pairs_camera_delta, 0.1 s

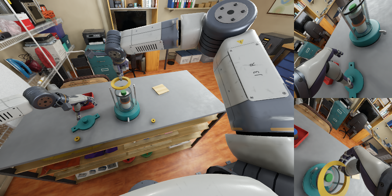R -150 -120 559, 0 71 71, -23 -69 69, 8, tips 16 35 124, 24 57 125, 6 57 125, -10 43 56, -22 42 51. L -351 73 574, 0 71 71, -40 65 -65, 96, tips 15 13 123, 23 -106 124, 6 -106 126, -10 -40 66, -21 -39 59. Base. Camera 568, 0 -70 -71

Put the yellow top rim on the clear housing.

R: position x=+0 y=+0 z=+0 rotation rx=-0.2 ry=+0.0 rz=+0.0 grip=-8 thumb thumb_x=+2 thumb_y=+14 thumb_z=-5 index index_x=-1 index_y=-7 index_z=-3 middle middle_x=+0 middle_y=-6 middle_z=-3 ring ring_x=+0 ring_y=+0 ring_z=+0 little little_x=+0 little_y=+0 little_z=+0 | L: position x=-34 y=+30 z=+12 rotation rx=+0.0 ry=+4.6 rz=+4.6 thumb thumb_x=+0 thumb_y=+0 thumb_z=+0 index index_x=+0 index_y=+0 index_z=+0 middle middle_x=+0 middle_y=+0 middle_z=+0 ring ring_x=+0 ring_y=+0 ring_z=+0 little little_x=+1 little_y=+0 little_z=+0
